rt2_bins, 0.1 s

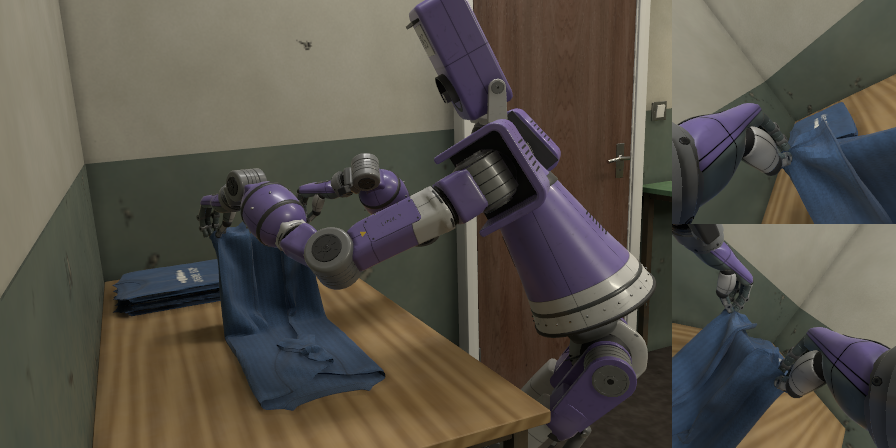R 563 -26 1052, 45 -4 -89, 89 -8 45, 0, tips 18 42 123, 21 58 126, 4 55 125, -13 50 121. L 718 128 1056, 39 -18 -91, -82 39 -42, 0, tips 16 -43 122, 20 -58 125, 4 -57 125, -13 -53 122. Base. Camera -115 1291 1361, 40 -89 -21, -92 -39 -7

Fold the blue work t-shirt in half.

0 128 128 128 128 128 128 255 128 128 128 128 128 128 128 128 128 128 128 128 128 128 128 128 128 128 255 128 128 128 128 128 128 128 128 128 128 128 128 126 130 128
